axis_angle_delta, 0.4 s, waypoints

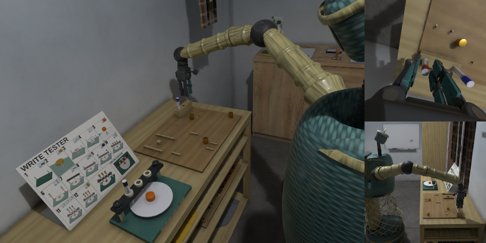R 902 -566 130, 0 0 -100, -1 100 0, 31. Base. Camera 105 595 794, 51 -68 -53, -84 -52 -13

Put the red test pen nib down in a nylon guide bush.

position: 0.0 -0.1 0.0; gripper: 0.0
base: 0.0 0.0 0.0
